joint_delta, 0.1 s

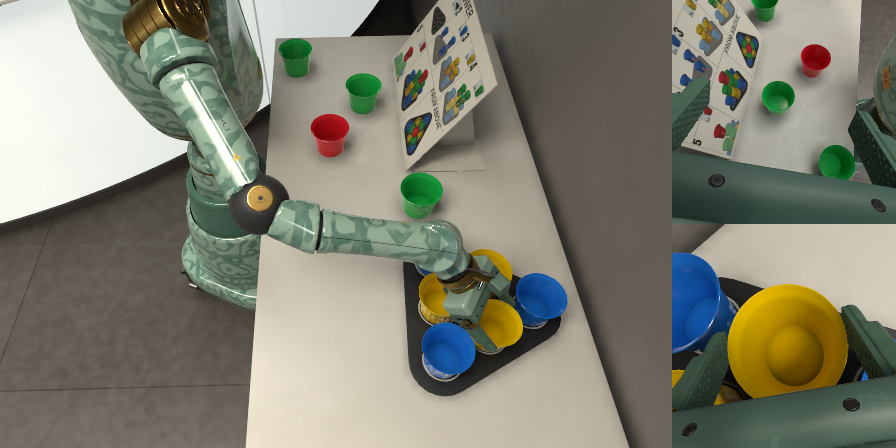R joints 38 57 -40 61 -157 48 33, 560 -632 86, 57 -40 -72, -57 -82 0, 87. L joints 70 63 -35 112 -88 103 -75, 389 213 444, 4 -76 -65, -99 5 -11, 110. Torso joints 427. Base. Camera 249 -931 899, 4 55 -83, 100 -9 -1

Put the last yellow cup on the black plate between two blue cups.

R502496500494501497498515 L500499500499500500500500 B500500500
